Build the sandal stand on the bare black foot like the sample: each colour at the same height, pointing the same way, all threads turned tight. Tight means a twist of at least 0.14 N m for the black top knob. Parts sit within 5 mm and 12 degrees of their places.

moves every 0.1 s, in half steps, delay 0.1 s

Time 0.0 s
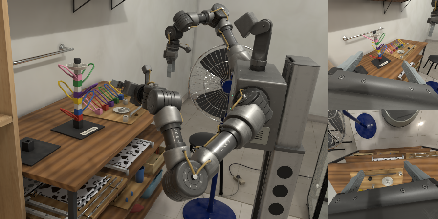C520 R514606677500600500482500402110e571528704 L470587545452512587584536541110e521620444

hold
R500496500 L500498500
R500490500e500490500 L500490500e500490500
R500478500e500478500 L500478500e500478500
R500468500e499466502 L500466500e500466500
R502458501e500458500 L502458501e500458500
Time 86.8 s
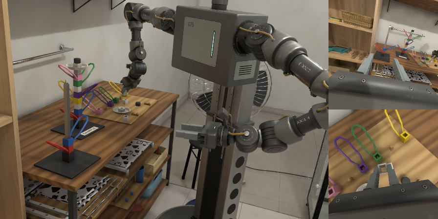C520 R447650721461581544570494571023e459533723 L518607500406508533533500594054e626559455

R472502385496484495500
R475502391496484495500
R477502391494482494500
R476500385493480496500
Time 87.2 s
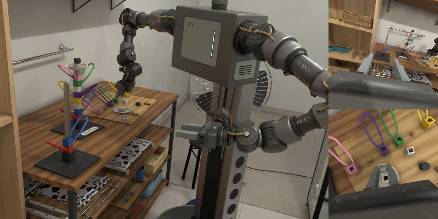C520 R442651697460584537561495579023e454543719 L518607500406508533533500594054e626559455

R478498382492478497500
R478494382489476498500e443564421
R482492391489478498500e436528414
R485490400489478498500e438502415
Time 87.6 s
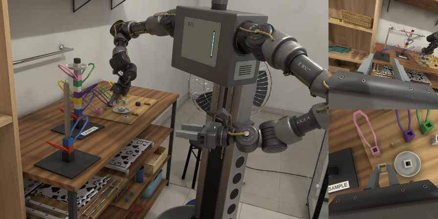C520 R437650673457587523548500588023e444559706 L518607500406508533533500594054e626560455

R489488403489480498500e441494417
R490482396488478497500e447486416
R492474386485476498500e445476408
R494466380484476499500e443466392
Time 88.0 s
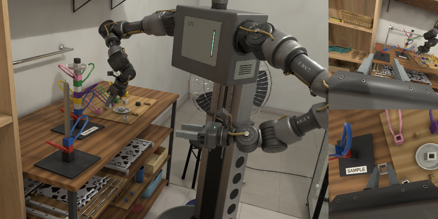C520 R435647652456589509534507594023e432558689 L518607500406508533533500594054e626559455

R494458380486480500500e443454374
R493450384488482500500e449432353
R494444390493486500500e456412334
R491436399496492502500e474390322
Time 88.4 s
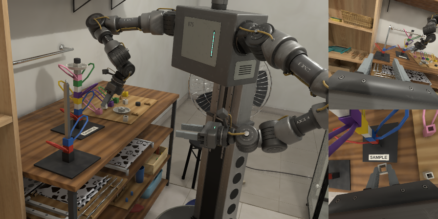C520 R434638628455589494520516597023e420549664 L518607500406508533533500594054e626559455

R490426401501496503500e498374321
R487424409505500503500e521374340
R488420411507502504500e534384377
R484418417508504505500
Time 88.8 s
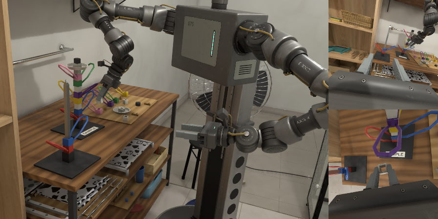C520 R431623609453588494518516597023e419525629 L518607499406508533533500594054e626559455

R482414420510506506500
R480412423510510506500e558396435
R480412423512512508500e566394438
R478410422512512508500e564410448
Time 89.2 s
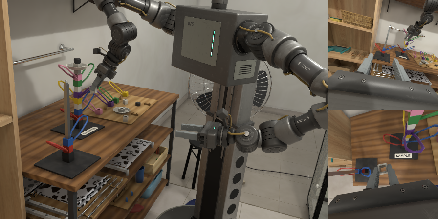C520 R427606592449586503522510597023e428504613 L518607500406508533533500594054e626559455

R477412424511512509500e555432459
R472414425508512510500e557442458
R470418424508512510500e570444450
R467424417508512510500e571458441
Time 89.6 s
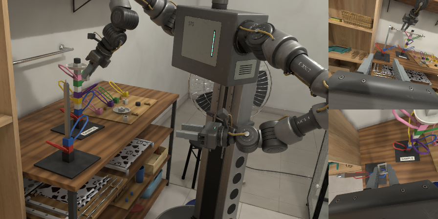C520 R423588576445582514530504595023e441488604 L518607500406508533533500594054e626559455

R467432410508512510500e563482436
R463450405508512510500e553508427
R463466405506510509500
R468486420505508508500
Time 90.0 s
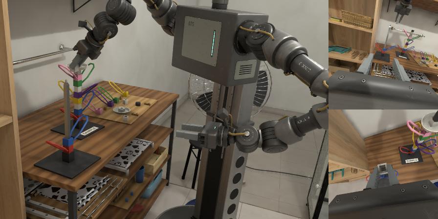C520 R416575558441577524539500592023e454483591 L518607499406508533533500594054e626559455

R478498441
R489502469501502503500
hold
hold
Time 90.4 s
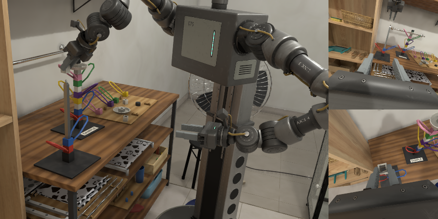C520 R412574547440575527542500591023e460489580 L518607499406508533533500594054e626559455

hold
hold
hold
R502516501
